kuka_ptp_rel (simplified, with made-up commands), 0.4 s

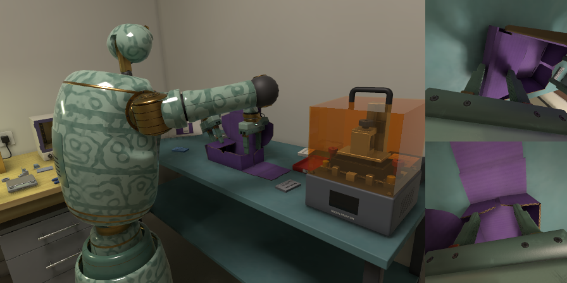R joints 114 30 -106 92 -111 93 -64, 563 -142 78, 1 0 -100, -99 -12 -1, 62. L joints 97 38 -90 102 112 -70 87, 539 69 69, 7 -47 -88, 10 -88 47, 40. Torso joints 194. Base. Camera -166 -934 435, 53 80 -28, 82 -57 -7

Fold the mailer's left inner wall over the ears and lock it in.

R: PTP_REL {A1 0.04, A2 -0.02, A3 -0.01, A4 -0.09, A5 0.04, A6 0.05, A7 -0.10}
R: GRIP(63.0)
L: PTP_REL {A1 0.44, A2 -0.84, A3 -0.26, A4 -0.50, A5 0.22, A6 -0.95, A7 0.69}
L: GRIP(37.3)
